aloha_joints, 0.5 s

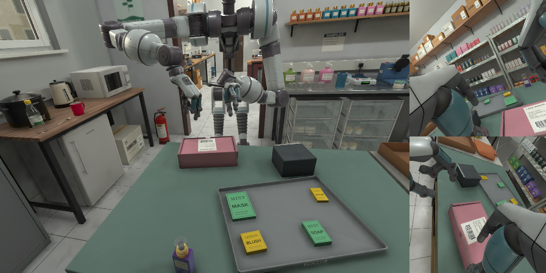R joints 101 58 -103 117 73 -51 17, 588 -179 184, -13 -13 -98, 68 71 -18, 30, tips 21 23 153, 22 93 154, 8 55 93. L joints 17 15 -49 129 -53 -81 66, 540 9 178, 64 5 -77, -72 -32 -62, 30, tips 21 -23 153, 22 -93 155, 8 -54 93. Torso joints 540. Base. Camera 1409 -10 479, -89 -12 -45, -10 99 -7
[0.302, 0.269, -0.857, 2.258, -0.931, -1.413, 1.159, 0.25, 0.021, -0.023, 0.153, 0.022, -0.093, 0.155, 0.008, -0.054, 0.093, 1.756, 1.017, -1.806, 2.046, 1.282, -0.894, 0.304, 0.26, 0.021, 0.023, 0.153, 0.022, 0.093, 0.154, 0.008, 0.055, 0.093, 0.540, 0.000, 0.000, 0.000]

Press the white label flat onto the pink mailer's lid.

done
